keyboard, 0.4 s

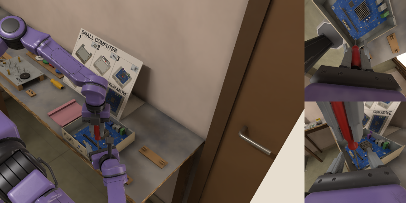R -140 885 742, -40 31 86, 91 0 42, 68. L -139 816 743, 0 100 -3, 100 0 6, 24. Base. Camera 974, 5 66 75, 100 -8 0

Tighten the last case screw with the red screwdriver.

L> f3 w1 x12
